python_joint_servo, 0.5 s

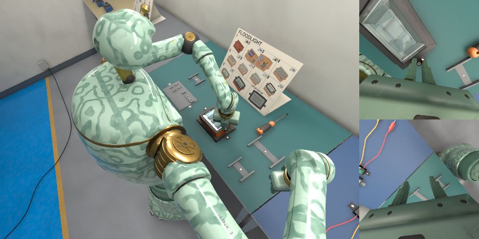R joints 60 99 -63 129 117 -95 3, 307 -428 190, 0 0 -100, -84 54 0, 52. L joints 97 -7 -118 91 110 -72 158, 362 -79 70, 1 0 -100, 64 -77 1, 14. Torso joints 346. Base. Camera 36 -443 855, 17 57 -81, 84 -51 -18
right.servo_j([1.053, 1.727, -1.102, 2.259, 2.045, -1.659, 0.054])
right.gripper.move(0.052)
left.servo_j([1.695, -0.128, -2.066, 1.587, 1.917, -1.262, 2.755])
left.gripper.move(0.014)
torso.move(0.346)
base.move(0.000, 0.000, 0.000)

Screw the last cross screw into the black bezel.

right.servo_j([1.053, 1.727, -1.101, 2.259, 2.045, -1.660, 0.056])
left.servo_j([1.589, -0.079, -1.955, 1.587, 1.862, -1.415, 1.636])
left.gripper.move(0.007)
